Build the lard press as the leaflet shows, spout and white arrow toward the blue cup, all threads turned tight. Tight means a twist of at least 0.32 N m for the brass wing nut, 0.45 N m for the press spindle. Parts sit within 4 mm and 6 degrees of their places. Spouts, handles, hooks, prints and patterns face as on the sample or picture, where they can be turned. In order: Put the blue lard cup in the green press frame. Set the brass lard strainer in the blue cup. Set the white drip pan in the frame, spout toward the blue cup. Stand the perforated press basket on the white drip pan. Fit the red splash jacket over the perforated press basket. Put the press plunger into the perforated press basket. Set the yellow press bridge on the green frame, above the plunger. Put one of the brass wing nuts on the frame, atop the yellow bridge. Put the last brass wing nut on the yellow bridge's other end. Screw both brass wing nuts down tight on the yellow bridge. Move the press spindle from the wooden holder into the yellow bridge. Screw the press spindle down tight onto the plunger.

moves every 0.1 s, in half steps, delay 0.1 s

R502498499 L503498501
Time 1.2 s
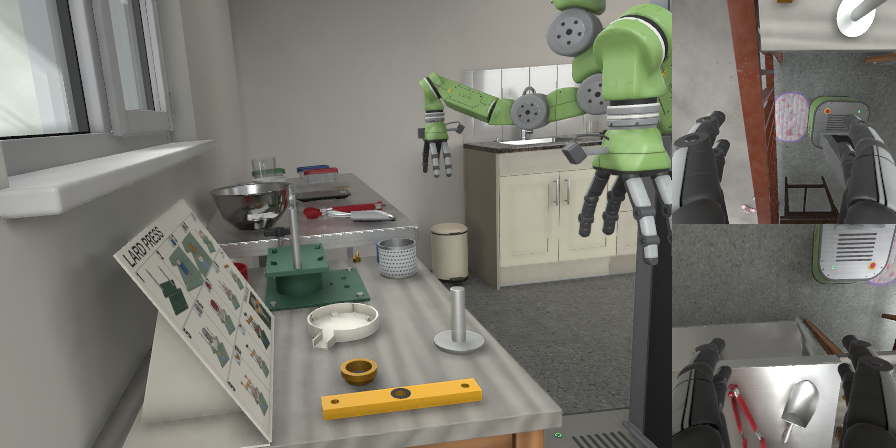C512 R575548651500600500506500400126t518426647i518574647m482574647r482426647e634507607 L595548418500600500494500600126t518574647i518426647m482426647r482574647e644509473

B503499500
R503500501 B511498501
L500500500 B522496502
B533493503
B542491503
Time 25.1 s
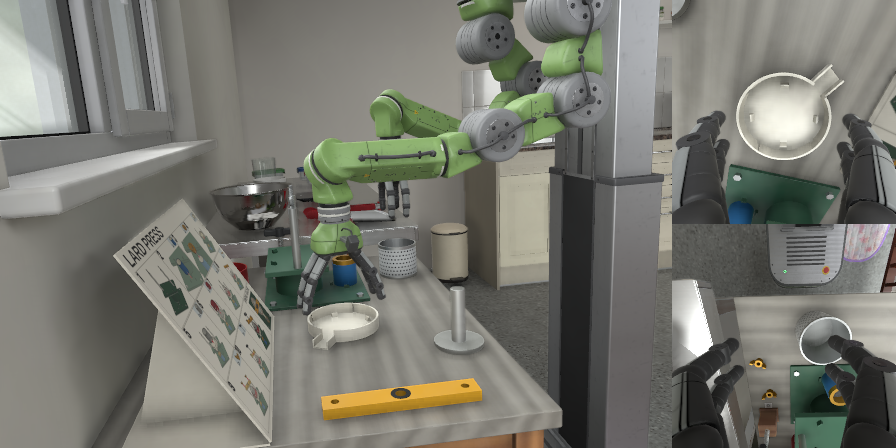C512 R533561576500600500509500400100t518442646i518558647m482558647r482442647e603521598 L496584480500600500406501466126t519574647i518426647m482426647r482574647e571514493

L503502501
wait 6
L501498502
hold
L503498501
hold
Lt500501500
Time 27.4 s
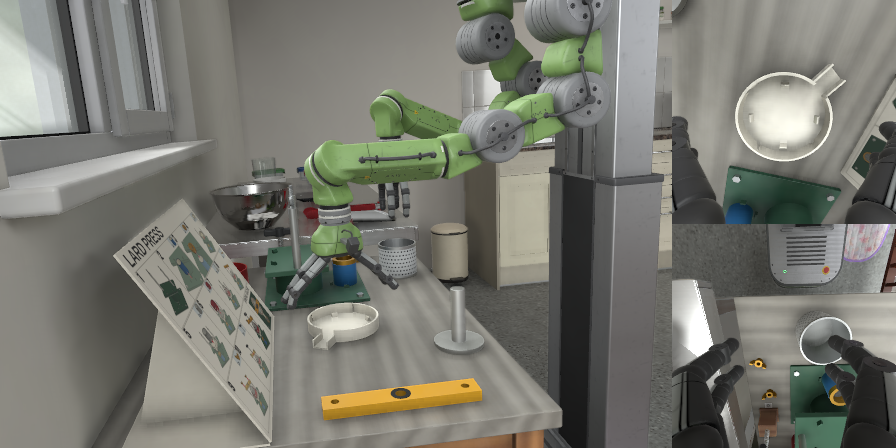C512 R533561576500600500509500400100t518442646i518558647m482558647r482442647e603521598 L496586480500600500406500466126t519600628i518398629m482399629r482602629e572515493

L502536499t500495504i500504502m500505503r500496502
L504528500t500494504i500503501m500503501r500496501
L503516501t500495504i500503502m500502501r500497502
L501506502500500500500t500496503r500496503
Lt500496503i500505504m500506505r500496504
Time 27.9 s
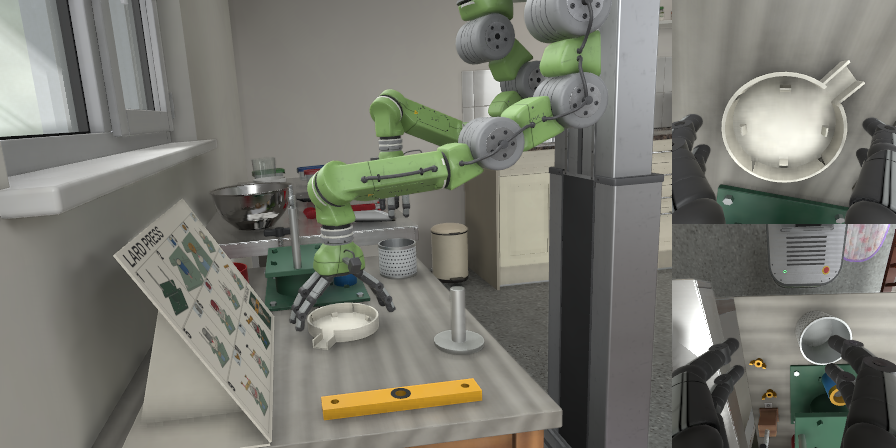C512 R533561576500600500509500400100t518442646i518558647m482558647r482442647e603521598 L496595480500600500406500467126t519589637i518408635m482409636r482591635e571518493

Lt500495503i500506504m500506504r500495504
Li500507504m500507504r500494504
L502498499t500496502i500506504m500507504r500493504
Lt500498502i500505503r500493504
Lt500498502i500504503m500504503r500494504
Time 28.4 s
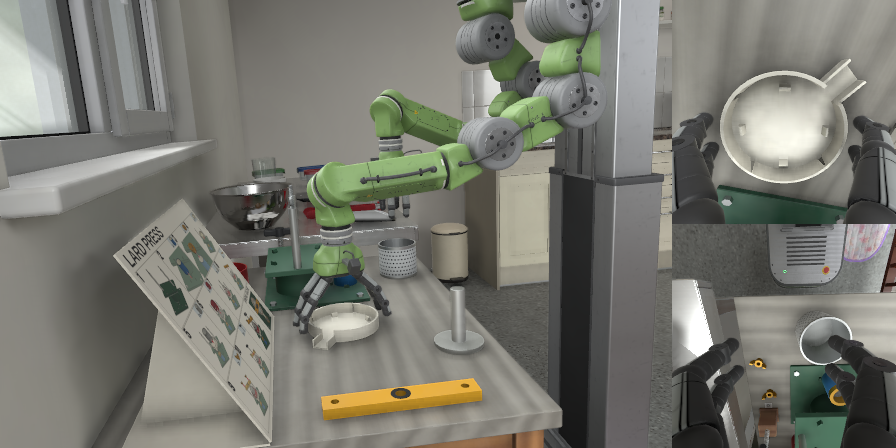C512 R533561576500600500509500400100t518442646i518558647m482558647r482442647e603521598 L496595480500600500406500467126t519582641i518417641m482417641r482584641e571518493

Lt500498502i500505503m500504503r500495503
Lt500496502i500505503m500505503r500495503
Lt500496502i500506503m500506503r500494502
Lt500496502i500505502m500507502r500494502
Lt500497502i500505501
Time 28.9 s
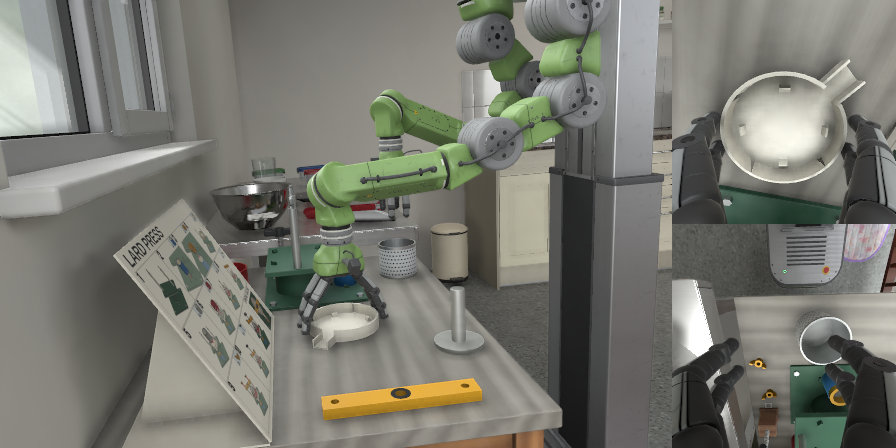C512 R533561576500600500509500400100t518442646i518558647m482558647r482442647e603521598 L496595480500600500406500467126t519578644i518423645m482424645r482576646e571518493

Lt500497502i500504501m500502501r500497501
Lt500496501i500501500r500499500
Lt500495500
Lt500496502i500508503m500508503r500492503
Lt500487504i500525506m500524506r500477506
